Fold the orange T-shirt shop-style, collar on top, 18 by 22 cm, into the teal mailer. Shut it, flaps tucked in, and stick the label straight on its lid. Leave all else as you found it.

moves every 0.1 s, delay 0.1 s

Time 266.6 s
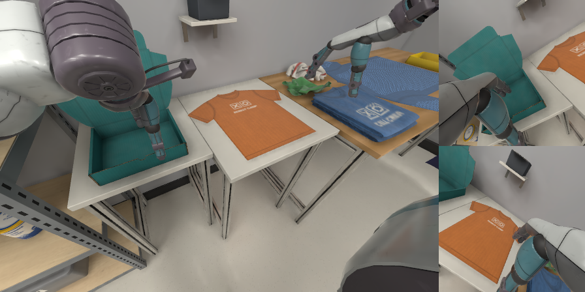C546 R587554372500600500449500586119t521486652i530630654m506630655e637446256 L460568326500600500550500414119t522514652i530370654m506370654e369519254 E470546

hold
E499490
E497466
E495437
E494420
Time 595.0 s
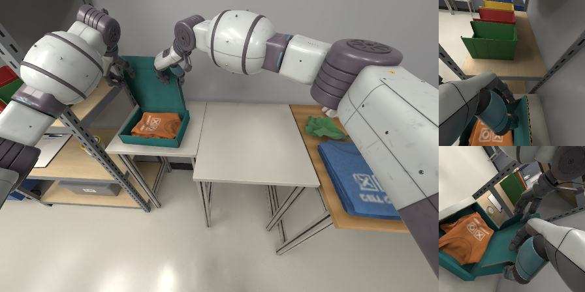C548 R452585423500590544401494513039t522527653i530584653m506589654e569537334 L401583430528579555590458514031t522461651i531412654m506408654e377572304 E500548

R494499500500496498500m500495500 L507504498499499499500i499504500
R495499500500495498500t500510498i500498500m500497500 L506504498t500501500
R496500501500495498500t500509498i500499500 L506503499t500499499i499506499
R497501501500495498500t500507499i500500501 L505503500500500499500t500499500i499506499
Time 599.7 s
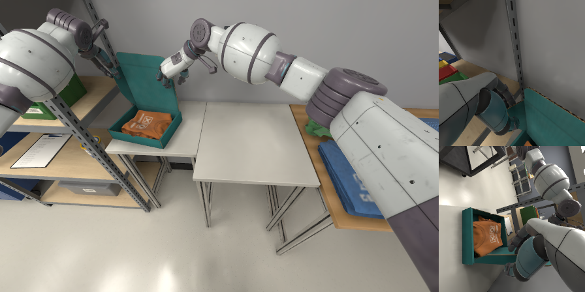C548 R453586421474581553409498458029t521533653i530582655m506583654e572550332 L382583440524594526577498436029t521467653i530418655m506418655e367562298 E500548

hold
L500502500
hold
hold
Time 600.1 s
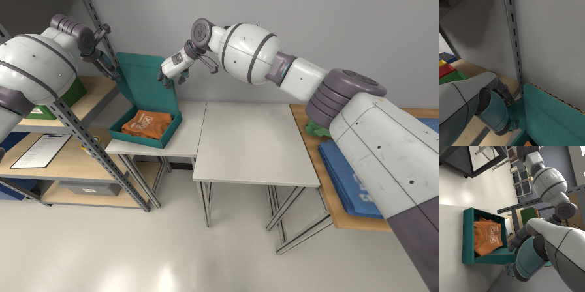C548 R453586421473580553410498457029t521533653i530582655m506582654e572551332 L381586440523594526577499436028t521467653i530418655m506418655e367564298 E500548

Rt500502500i500497500m500499500 Lt500498500i500503500m500502500
Rt500505500i500495500m500496500 L501500501t500495500i500505500m500505500
Ri500495499 Lt500495500i500506500m500505500
Rt500504500m500496500 L501500501t500498500i500502500m500501500
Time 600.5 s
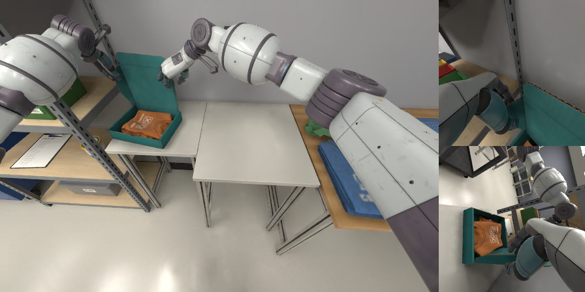C548 R453586421473580553410498457023t521536653i530579655m506580654e572551332 L382586440523594526577499436022t521464653i530421655m506421655e367564298 E500548

R500500501i500497499m500499500 Lt500495498i500505498m500502499
Rt501510497i500492498m500498499 Lt500499500i500503500m500502500
Rt500502500i500499501m500498500 Lt500497500i500505500m500505500
Rt500502500i500499501m500496500
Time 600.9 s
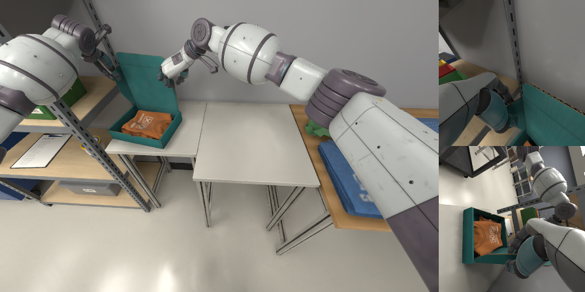C548 R453586421473580553410498457011t522543652i529572653m506577654e572551332 L382586440523594526577499436015t522460653i530426655m506424654e368564298 E500548

Ri500499502m500497501 Lt500497500i500506500m500505500
Rt500502500i500495500m500496500 Lt500496500i500505500m500505500
Rt500503501i500494500m500496501 Li500506500m500505500
Ri500493499m500495500 Lt500496501i500501500m500505500
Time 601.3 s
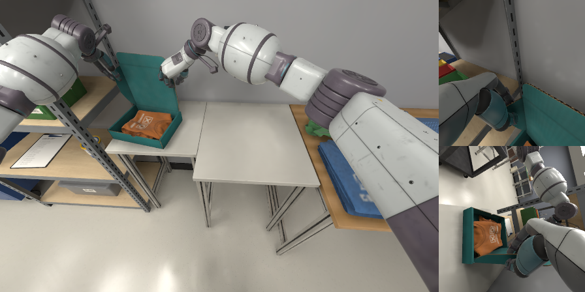C548 R453586421473580553410498457008t521543653i529570655m506573654e572551332 L382586440523594526577499436005t522457653i530432655m506430655e368564298 E500548

Rt500504500m500495500 Lt500496501m500505500
Rt500505500m500494500 Lt500495500
Rt500502500i500499500m500498500 Lt500493497i500506498m500502498
Rt501512496i500493497m500497498 Lt501483493i500513495m500505496
